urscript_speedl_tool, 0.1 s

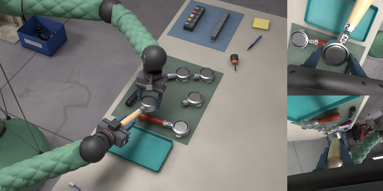R -95 1125 828, 51 34 79, -83 -6 56, 29. L -18 1165 948, -12 98 -17, -93 -5 37, 69. Camera 1291, -3 77 64, 100 3 0

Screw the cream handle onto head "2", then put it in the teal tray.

speedl(in_tool([-0.003, 0.000, 0.003, -0.01, -0.03, 2.26]), a=5) # right
rq_move(211) # right
speedl(in_tool([0.000, 0.000, 0.000, 0.00, 0.00, 0.00]), a=5) # left
rq_move(118) # left
